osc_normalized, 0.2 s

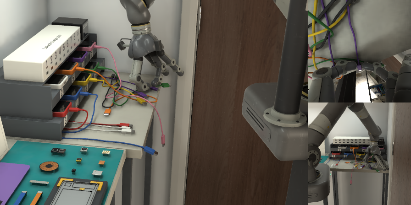R 473 357 856, -12 -18 -98, 68 -73 5, 14, tips 0 -20 158, 30 123 158, 0 17 160, -30 125 157. Base. Camera -944 607 1415, 90 -17 -39, -17 -99 4

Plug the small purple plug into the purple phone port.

[-0.001, -0.003, 0.003, 0.000, 0.000, 0.028, 0.83, 0.000, 0.016, 0.000, 0.000, 0.000, 0.000, 0.000, -0.014, -0.001, 0.000, 0.000, 0.000, 0.000, 0.000, 0.000]
